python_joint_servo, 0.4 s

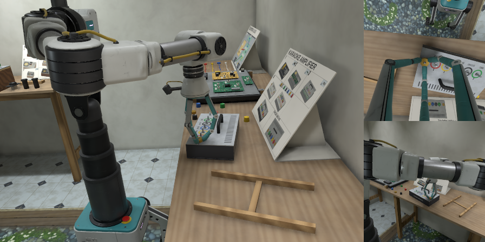R joints 82 55 -86 110 -98 87 166, 459 -195 69, 1 0 -100, 37 93 0, 18, tips 0 -15 198, 14 9 198, -12 8 198. Torso joints 338. Base. Camera 549 -999 471, -16 91 -38, 99 13 -9
arm.servo_j([1.435, 0.967, -1.508, 1.915, -1.706, 1.519, 2.900])
arm.gripper.move(0.018)
arm.move_thumb(0.000, -0.015, 0.198)
arm.move_index(0.014, 0.009, 0.198)
arm.move_middle(-0.012, 0.008, 0.198)
torso.move(0.338)
base.move(0.000, 0.000, 0.000)

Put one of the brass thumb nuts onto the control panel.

arm.servo_j([1.441, 0.968, -1.506, 1.918, -1.699, 1.525, 2.842])
arm.gripper.move(0.006)
